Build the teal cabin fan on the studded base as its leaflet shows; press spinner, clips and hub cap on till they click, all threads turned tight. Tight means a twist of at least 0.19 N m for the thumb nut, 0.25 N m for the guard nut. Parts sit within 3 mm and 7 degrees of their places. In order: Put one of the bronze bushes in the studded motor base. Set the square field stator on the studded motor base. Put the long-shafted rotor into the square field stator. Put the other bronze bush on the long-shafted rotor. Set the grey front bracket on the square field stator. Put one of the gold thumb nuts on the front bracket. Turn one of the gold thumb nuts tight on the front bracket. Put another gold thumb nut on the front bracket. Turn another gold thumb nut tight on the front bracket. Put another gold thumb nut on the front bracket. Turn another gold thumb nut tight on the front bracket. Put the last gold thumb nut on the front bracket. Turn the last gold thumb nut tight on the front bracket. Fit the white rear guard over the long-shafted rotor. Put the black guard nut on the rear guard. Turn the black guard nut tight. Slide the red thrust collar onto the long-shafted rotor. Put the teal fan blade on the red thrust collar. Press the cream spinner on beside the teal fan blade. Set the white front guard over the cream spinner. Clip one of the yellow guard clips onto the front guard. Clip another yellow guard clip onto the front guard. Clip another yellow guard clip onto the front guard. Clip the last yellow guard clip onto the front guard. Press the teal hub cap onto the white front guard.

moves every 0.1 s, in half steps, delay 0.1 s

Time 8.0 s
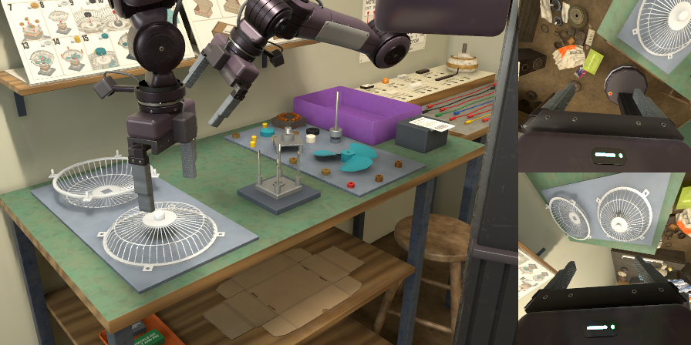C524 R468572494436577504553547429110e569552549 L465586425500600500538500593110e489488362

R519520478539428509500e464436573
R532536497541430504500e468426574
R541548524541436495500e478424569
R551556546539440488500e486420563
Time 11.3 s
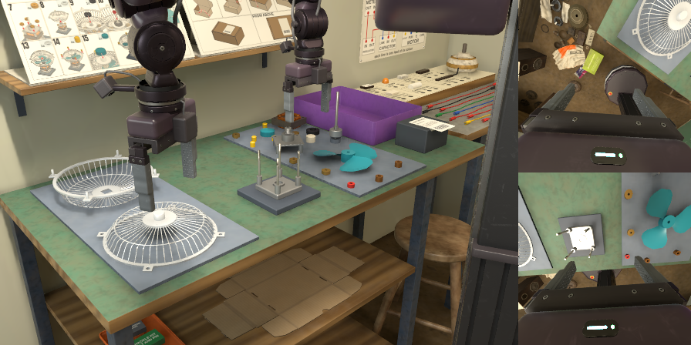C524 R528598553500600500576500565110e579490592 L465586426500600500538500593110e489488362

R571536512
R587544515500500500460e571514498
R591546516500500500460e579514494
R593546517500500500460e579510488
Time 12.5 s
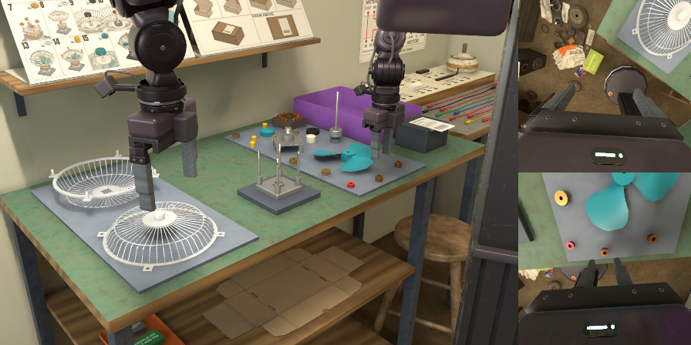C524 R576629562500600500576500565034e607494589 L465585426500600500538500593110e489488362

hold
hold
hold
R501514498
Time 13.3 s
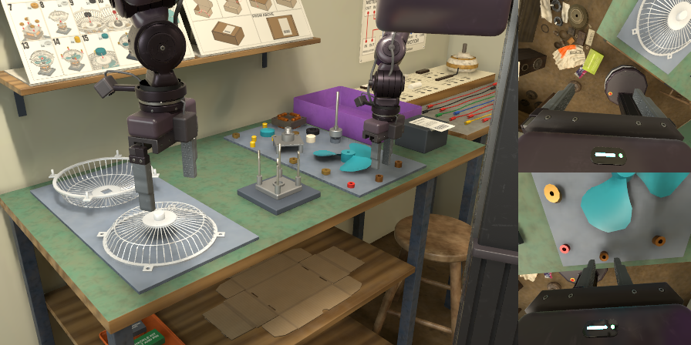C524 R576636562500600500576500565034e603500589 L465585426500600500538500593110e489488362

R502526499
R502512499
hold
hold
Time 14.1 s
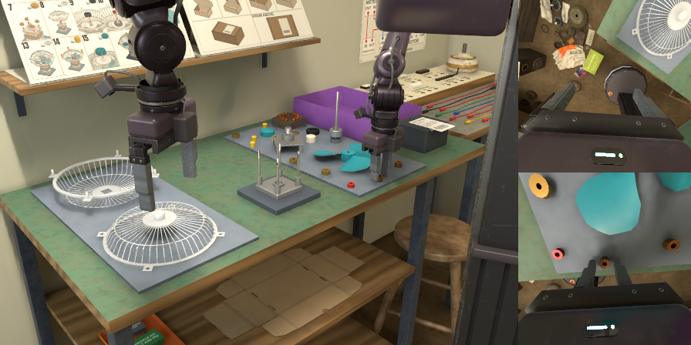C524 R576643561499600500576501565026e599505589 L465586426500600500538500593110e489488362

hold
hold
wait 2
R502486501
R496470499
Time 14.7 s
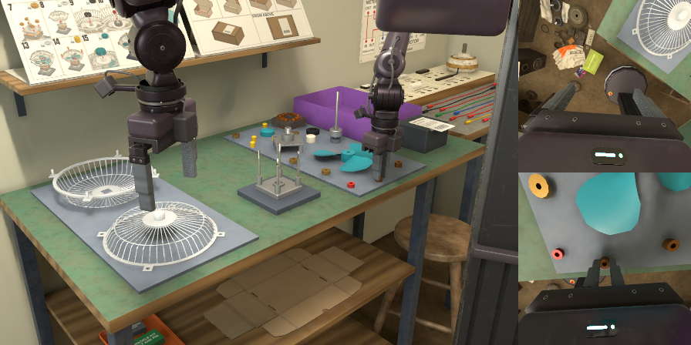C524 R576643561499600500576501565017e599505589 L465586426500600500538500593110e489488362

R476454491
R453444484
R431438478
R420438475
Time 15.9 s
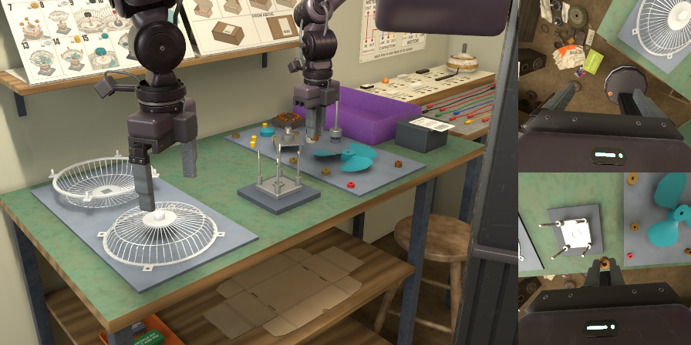C524 R529608548499600500576501565017e581501591 L465586426500600500538500593110e489488362

R411490476
R426516483
R455526491
R485524496
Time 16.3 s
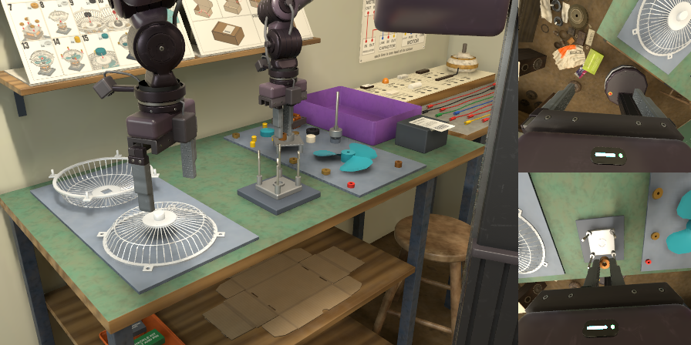C524 R510607544500600500576500565017e564505587 L465586425500600500538500593110e489488362

R500514500
R504504501
R504500501
hold
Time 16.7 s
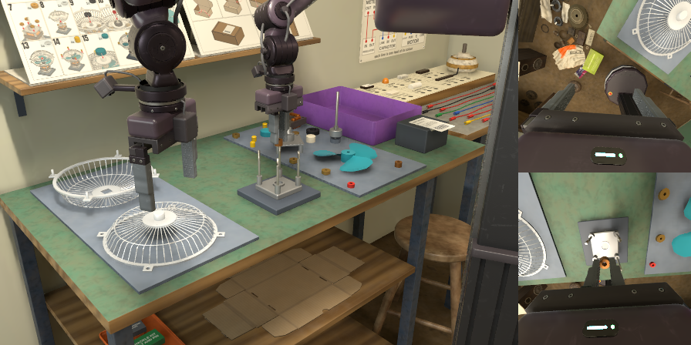C524 R510610543499600500576501565017e561507585 L465585426500600500538500593110e489488362

hold
hold
R502508499
R502520499
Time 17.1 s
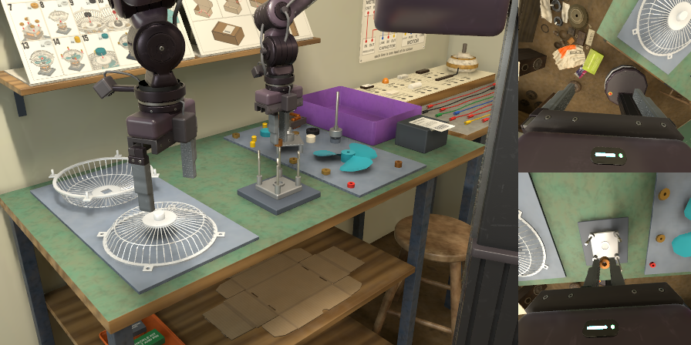C524 R509610544499600500576501565017e561507585 L465586426500600500538500593110e489488362

R502538499
R502550501
R502556501
R502556501
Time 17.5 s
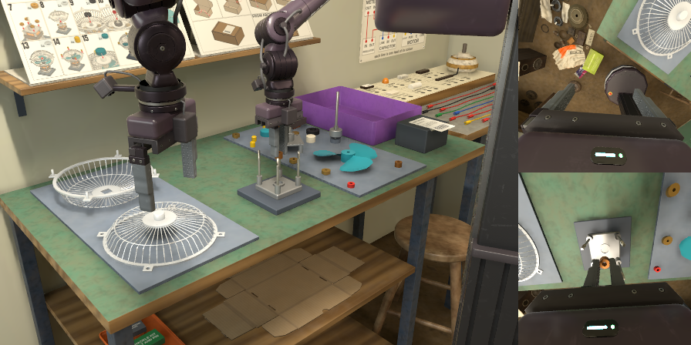C524 R509620543500600500576500565017e560510583 L465586425500600500538500593110e489488362

R502554501
R504552499e484520483
R504540499
R500524500
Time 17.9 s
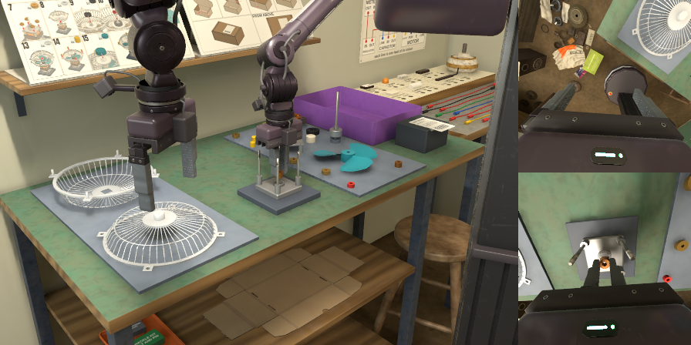C524 R510632543500600500576500565017e557516580 L465585426500600500538500593110e489488362

R502510501
hold
hold
hold
R502502501
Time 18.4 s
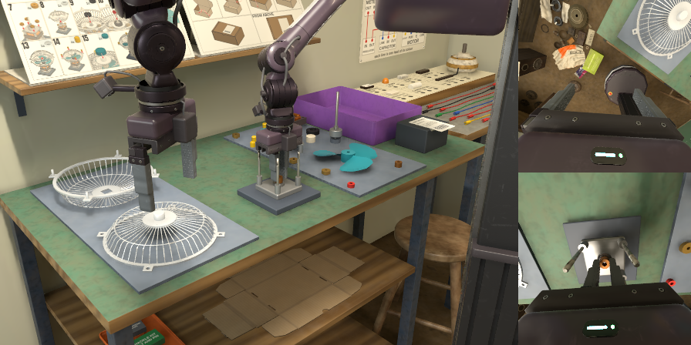C524 R510635543499600500576501565017e557517579 L465586425500600500538500593110e489488362

R502504501
R502506499
R502506501
R502504501
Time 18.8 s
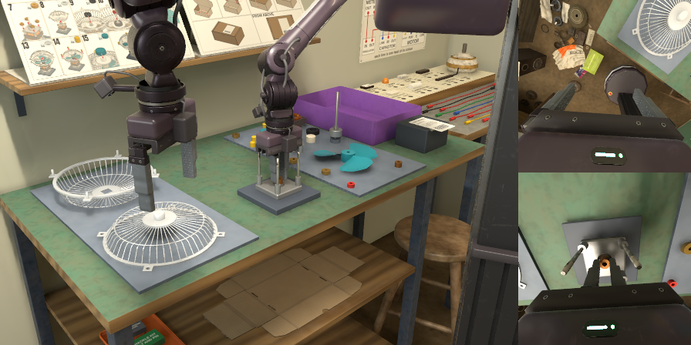C524 R510636543500600500576501565017e557518578 L465586425500600500538500593110e489488362

R502502501
R502502501
hold
hold
R502500501500500500511
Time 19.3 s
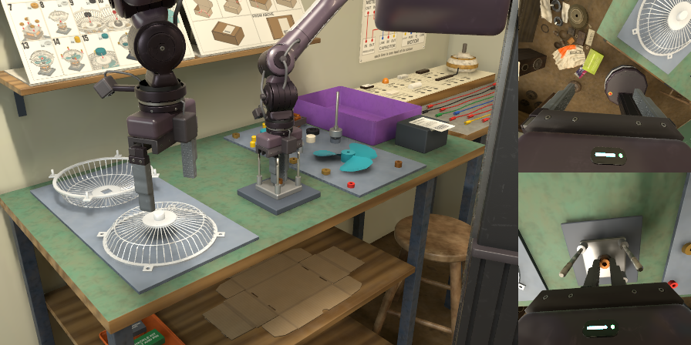C524 R510636543499600500576500565017e556518578 L465586425500600500538500593110e489488362

hold
hold
hold
R502492499
R502482499
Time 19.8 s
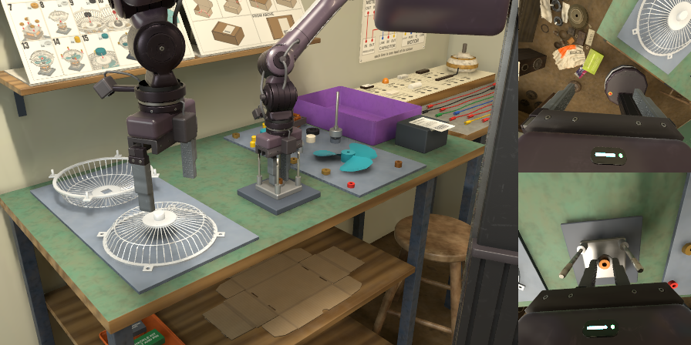C524 R509637543500600500576500565028e556519578 L465586426500600500538500593110e489488362

R502462501
R502436501
R503416503500500500540
R504406507500500500540
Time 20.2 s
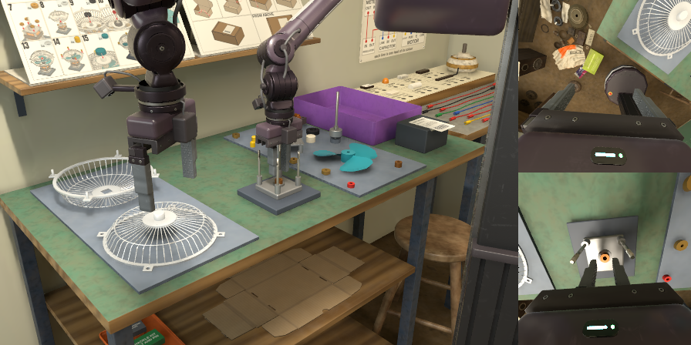C524 R509628543499600500576501565028e558514581 L465586425500600500538500593110e489488362

R506408523501500498540
R511416547501500498540
R515428569502500501540
R516440582503498503540
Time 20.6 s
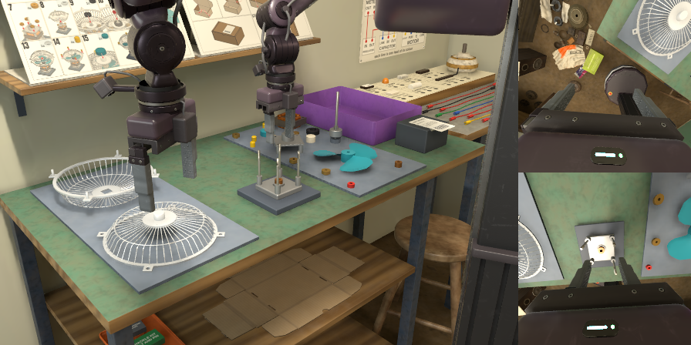C524 R511608549499600501576500565059e565505587 L465586425500600500538500593110e489488362

R516448588508496507500
R515450592515496513500
R516454594518496516500
R516458594518496516500
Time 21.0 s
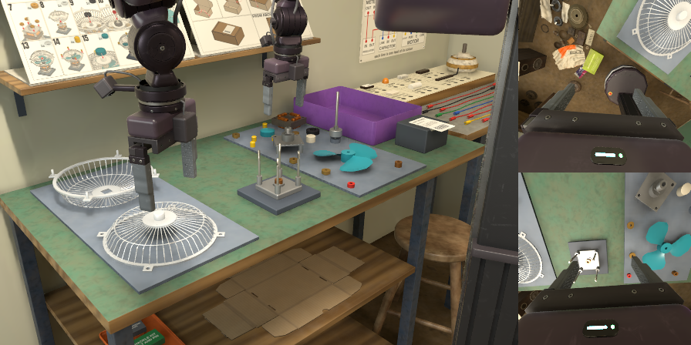C524 R514596568493600507575500566099e580496592 L465586426500600500538500593110e489488362

R518462589513498512500
R516464582
R513472564
R509484540
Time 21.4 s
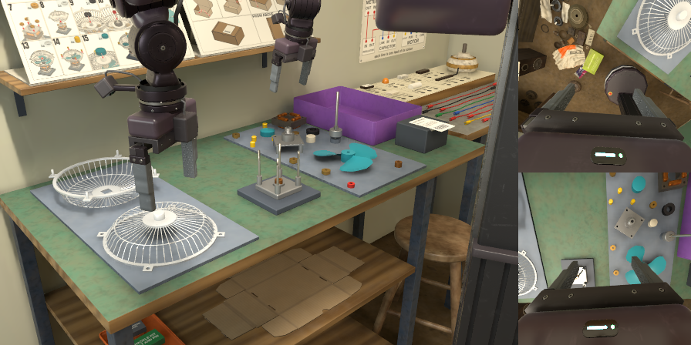C524 R517587588485597516574500568099e596491592 L465585426500600500538500593110e489488362

R506490521
R504494507
hold
hold
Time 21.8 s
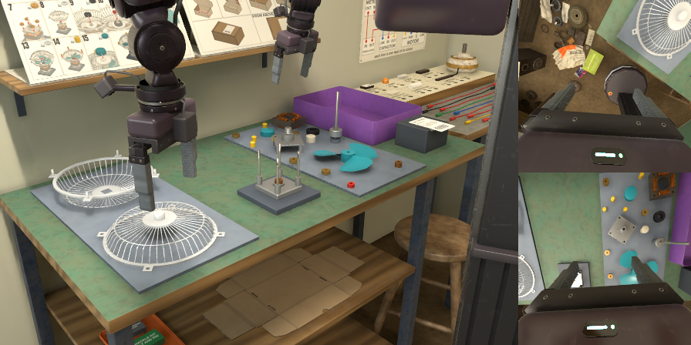C524 R518585595485598516574500568099e598490591 L465586426500600500538500593110e489488362

hold
hold
R501506498e491502502 L502506499e497508503
R501518498e491514502 L502516499e497520503
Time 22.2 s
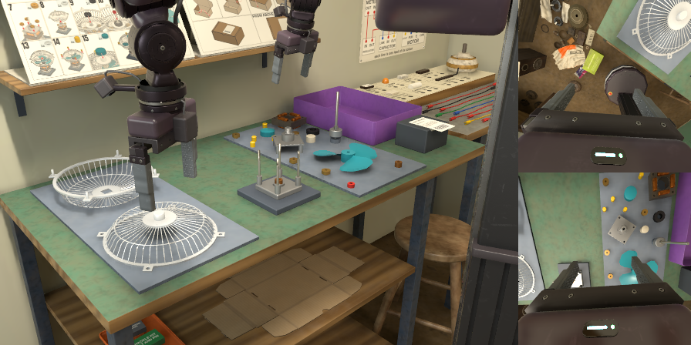C524 R518585595485598516574500568099e598490591 L465586426500600500538500593110e489488362

R501528498e496530501 L501528498e497530503
R502538499e496536501 L501540498e495536503
R502544499e493538502 L502546499e494538505
R501542498e494542500 L502544499e497542503
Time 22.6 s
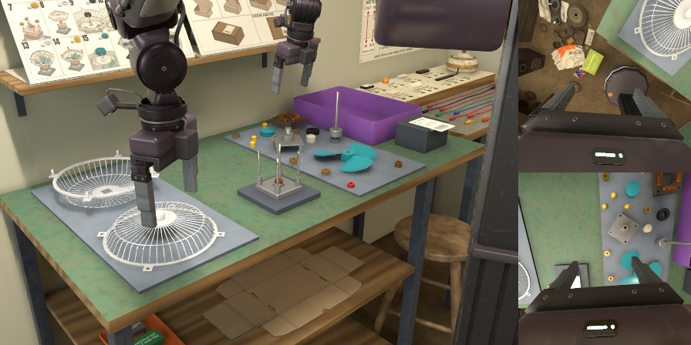C524 R518593594485598516574500568099e598495591 L465593426500600500538500593110e489494362

R502536499e496538501 L502536499e497538503
R504534499e496536501 L502534499e497536503
R502536499e496540501 L502536501e497540503
R502538499e496544501 L502540499e497542503
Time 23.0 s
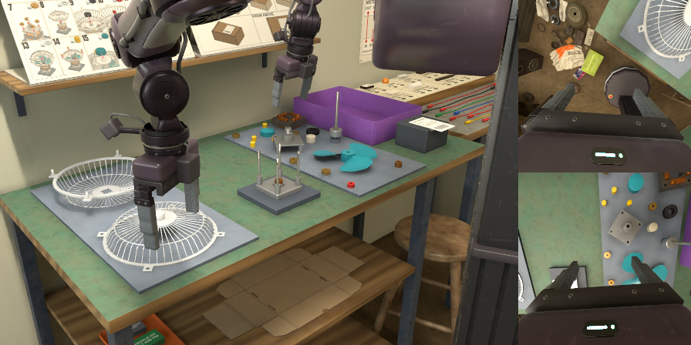C524 R518602595485598516574500568099e597504592 L465602426500600500538500593110e488502362

R501542498e494544500 L501542498e497544503
R501538498e496542501 L501538498e497540503
R502536499e496540501 L502538499e498538501
R502538499e496542501 L502540499e498542501
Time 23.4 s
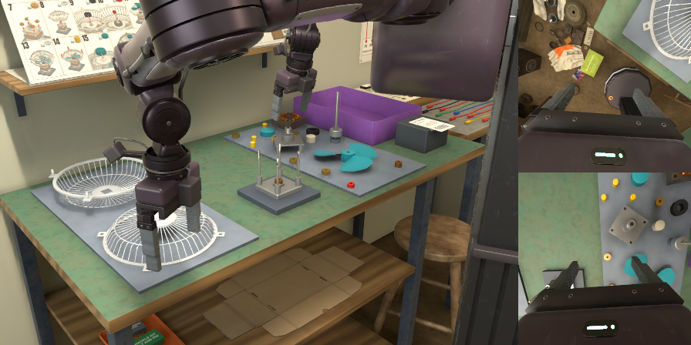C524 R518611594485598516574500568099e597513592 L465612426500600500538500593110e488512362

R502544499e496544501 L502542499e497544503
R502542499e496542501 L501540498e497542503
R500536500e496540501 L501538498e497540503
R501534498e496540501 L502536499e498538501
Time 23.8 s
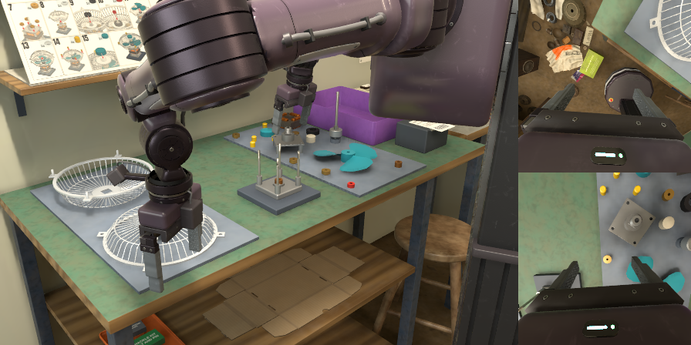C524 R518620595485598516574500568099e597523592 L465621426500600500538500593110e488521362

R502530499e498540501 L502532499e499538502
R502520499e500532500 L502520499e500532500
R502508499
hold
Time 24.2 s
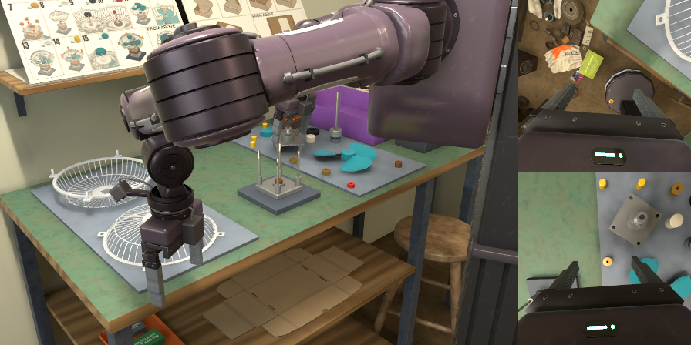C524 R518626594485598516574500568099e598531591 L465627426500600500538500593110e489529362

L501502498
hold
hold
R498490506
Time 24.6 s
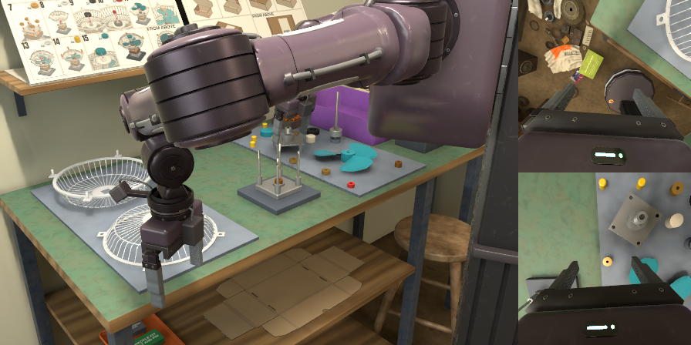C524 R518626595485598516574500568099e598531591 L465627426500600500538500593110e489529362

R498476514502500501500
R495454530505500504500
R491438545507500506500
R493430560510500509500
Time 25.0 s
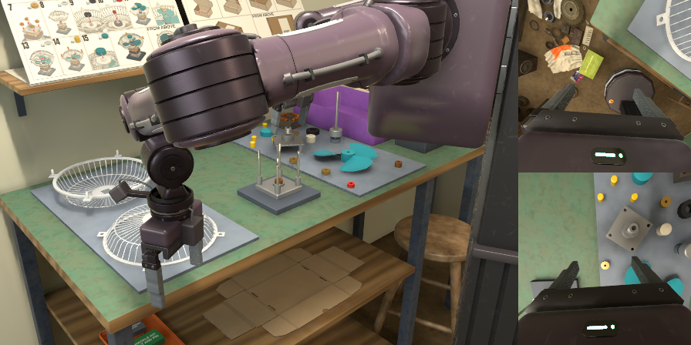C524 R517619600483597519574500568099e599530591 L465627426500600500538500593110e489529362

R495430574513500512500
R508452586513500512500
R520482589513498512500
R532520584513494512500
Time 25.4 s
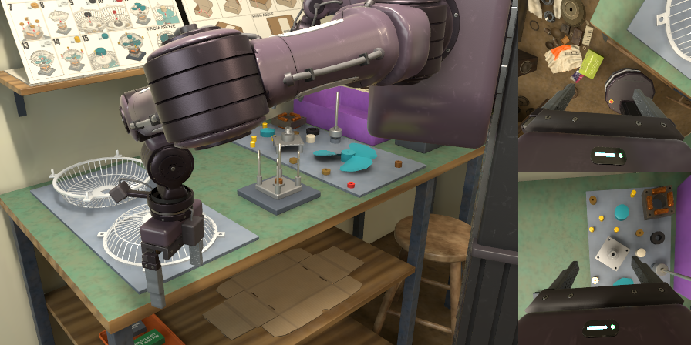C524 R517607617475593527573500568099e606528590 L465627425500600500538500593110e489529362

R538550576513492514500
R538564571514494515500
R536566569513494512500
R531560574510494509500
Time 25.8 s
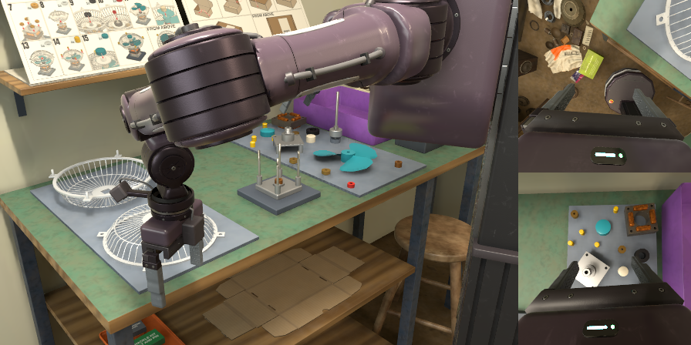C524 R525618635465587534570500571099e615528587 L465627426500600500538500593110e489529362

R524552582
R514540589
R506526593
R499516589
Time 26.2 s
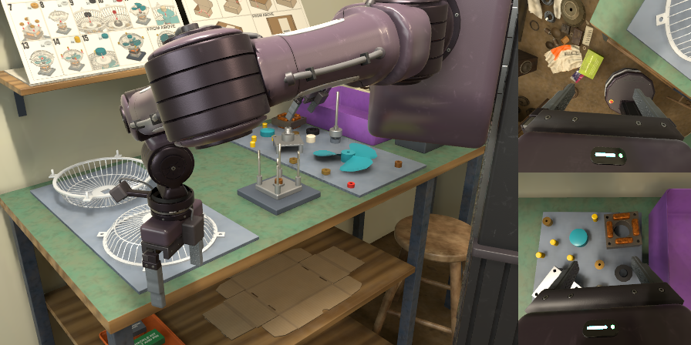C524 R529629654462585536568500573099e609530589 L465627426500600500538500593110e489529362

R494510579502500501500
R491508554e441516508
R492506529
R495500511
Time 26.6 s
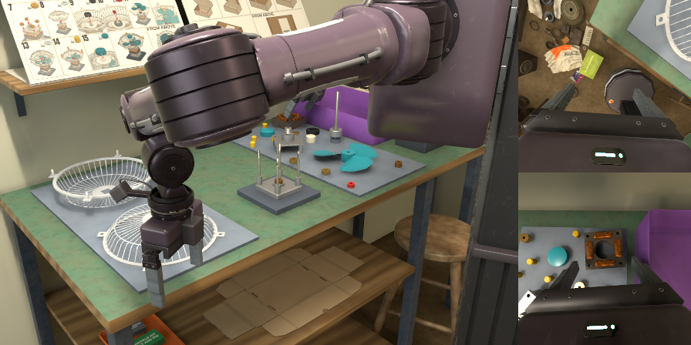C524 R528632670461585536568500573099e596535591 L465627426500600500538500593110e489529362

hold
R501498496
hold
hold
hold
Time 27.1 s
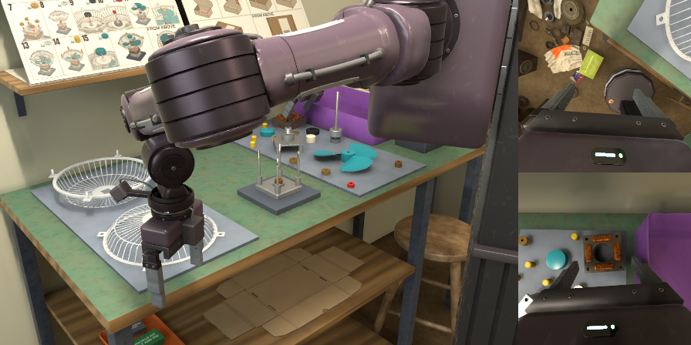C524 R527632671461585536568500573099e594535592 L465627426500600500538500593110e489530362

hold
R499496496
hold
hold
hold
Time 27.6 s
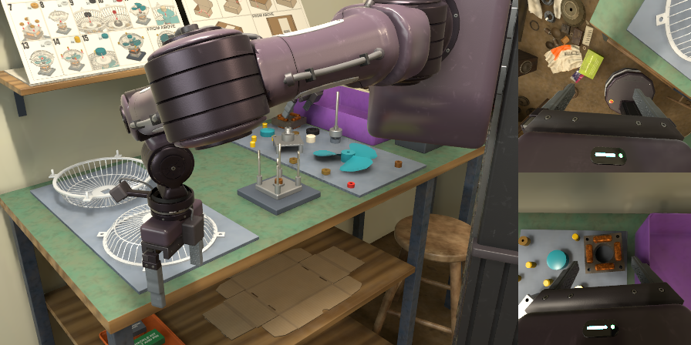C524 R527632670461585536569500573099e594535592 L465627426500600500538500593110e489530362

R496508501
R490520505
R485532510
R482538513
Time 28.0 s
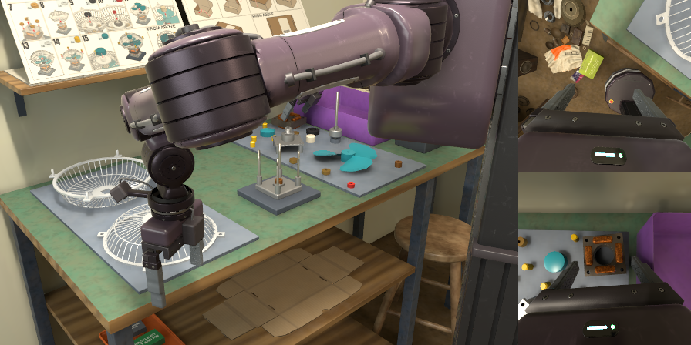C524 R525635672461585536569500573099e591537592 L465627426500600500538500593110e489530362

R485532510
R491520508
R497508503
hold
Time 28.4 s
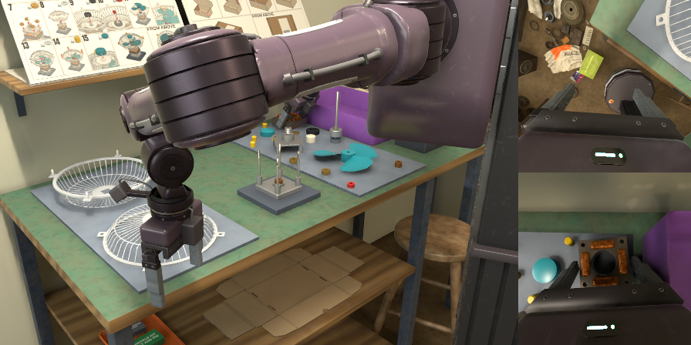C524 R522642675461585536568500573099e581544591 L465627426500600500538500593110e489530362

hold
R501496496500500500460
R501496496500500500460
R501498496500500500460
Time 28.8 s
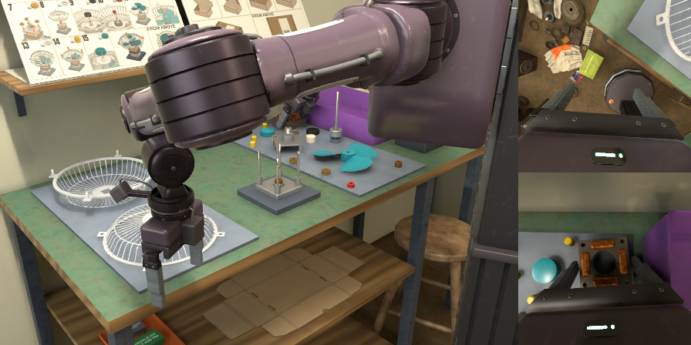C524 R522642674461585536569500573099e581544590 L465627426500600500538500593110e489530362

R502498499500500500460
R501498498500500500460
R501498496500500500490
R501498496500500500490
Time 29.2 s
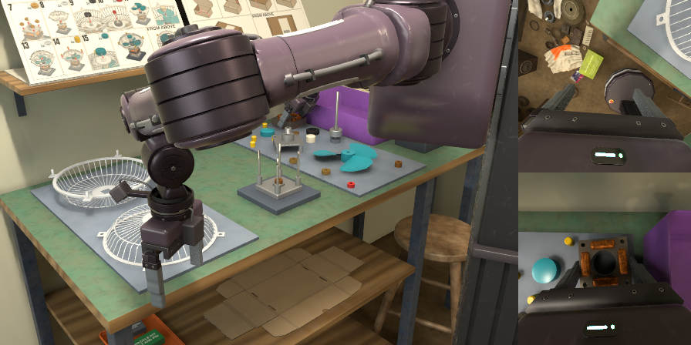C524 R522642674461585536569500573085e580544590 L465627426500600500538500593110e489530362

R501498496500500500490
hold
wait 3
R501486498
R502472494
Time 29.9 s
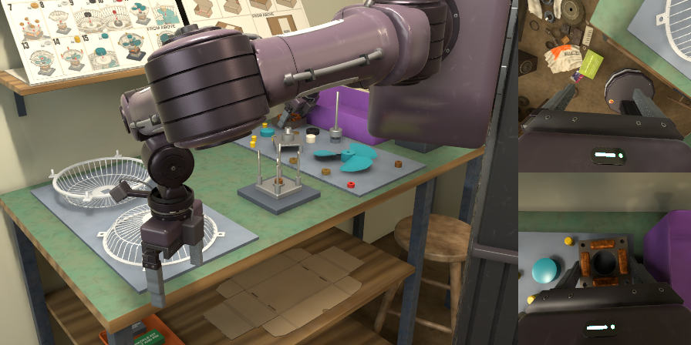C524 R522642674461585536569500573085e581544590 L465627426500600500538500593110e489530362

R507456475
R512448445
R518444418
R517450405
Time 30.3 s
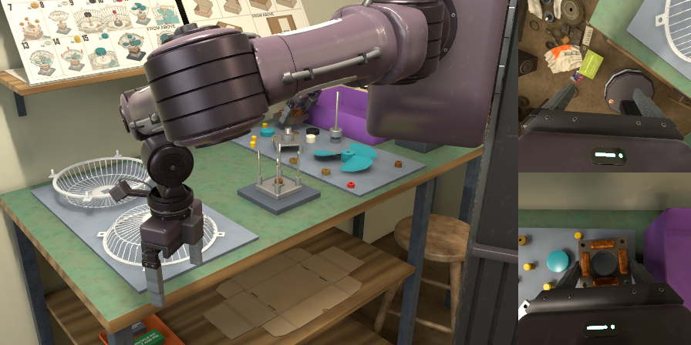C524 R524635666462585536569500573085e591537592 L465627426500600500538500593110e489530361

R516456403
R512458403
R508454407
R505446410499498502500
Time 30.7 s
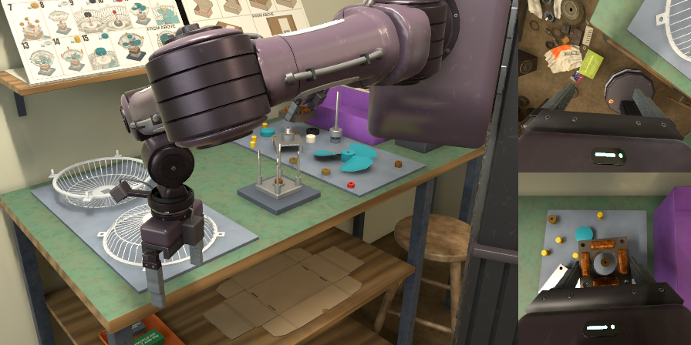C524 R528627645462585536568500573085e610530588 L465627426500600500538500593110e489530362

R495442411499494502500
R483444410501494502500e534496485
R473458407501494502500e516502494
R465472404499494502500e498502501
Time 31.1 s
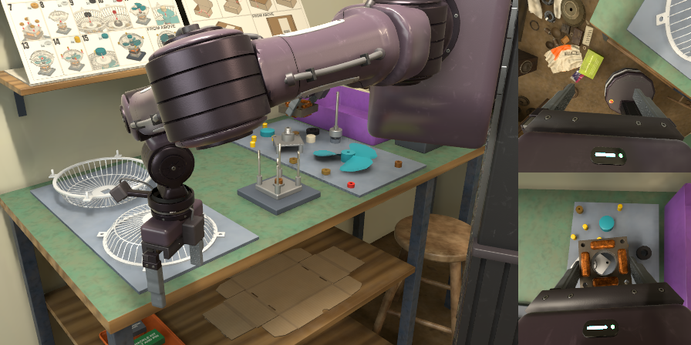C524 R526616626460585535566500575085e621527584 L465627426500600500538500593110e489530362

R464486402500494500500e483504508
R465494400
R469500399499498502500
R470502402
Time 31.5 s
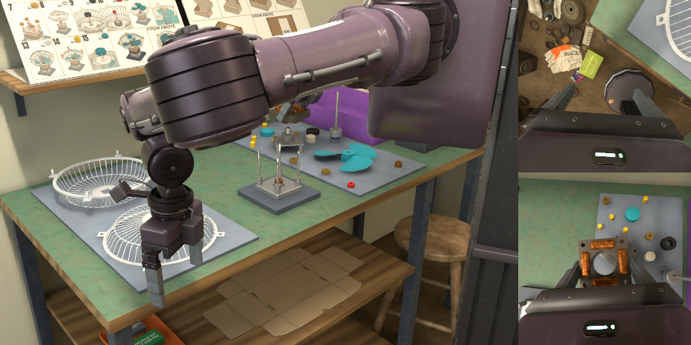C524 R518615604460585534564500577085e618528585 L465627426500600500538500593110e489530362

R472504411
R475506422
R483502445
R491500466
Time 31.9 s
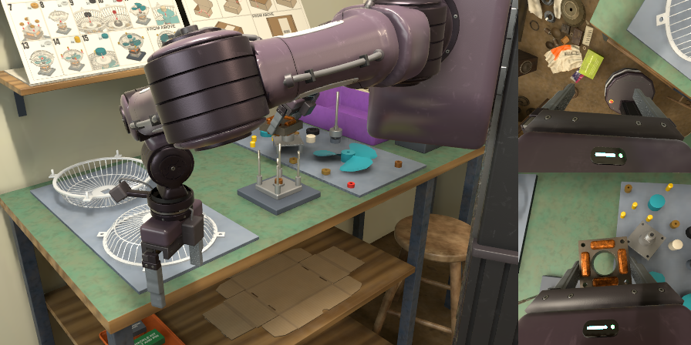C524 R512617586459585533563500577085e609530589 L465627426500600500538500593110e489530362

R499496483
hold
L502498499
hold
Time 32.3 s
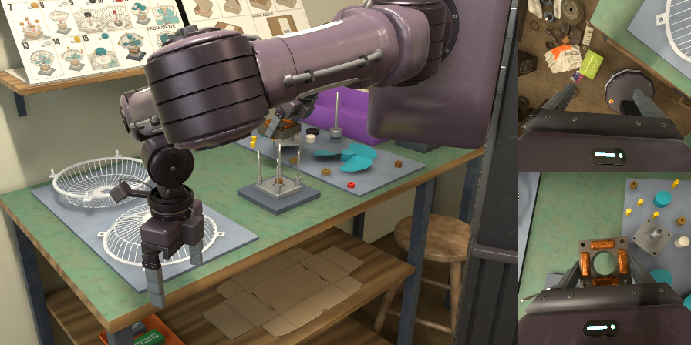C524 R511617583459585533563500578085e605531590 L465627426500600500538500593110e489530362

hold
hold
B500500495
B500500482
B500500464
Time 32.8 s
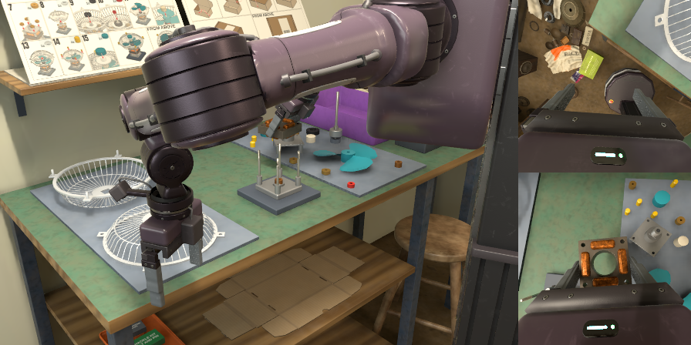C524 R512617584459585534564500577085e606531590 L465627427500600500539500592110e488530362

B500500450
B500500444
B500500447
B500500458
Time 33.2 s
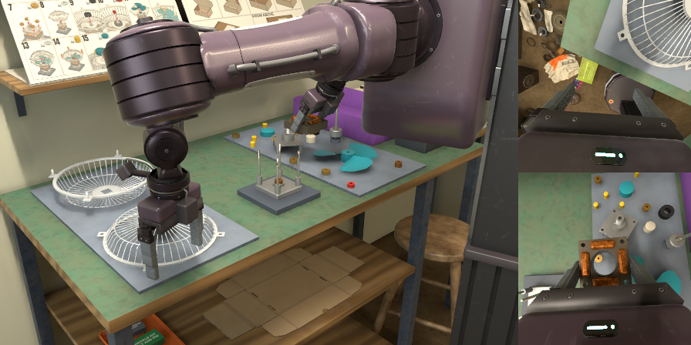C524 R533617594465585539575500566085e624531585 L461627445500600500553500585110e476530376

B500500474
R500494494502500501500
hold
R499492496
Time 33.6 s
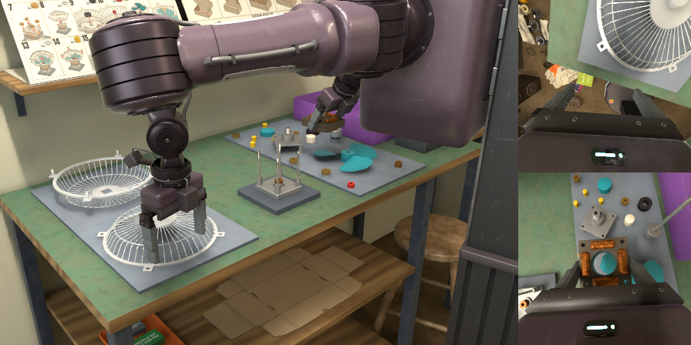C524 R542618596467585542579500561085e635531581 L461627453500600500558500581110e469530386

hold
hold
hold
hold
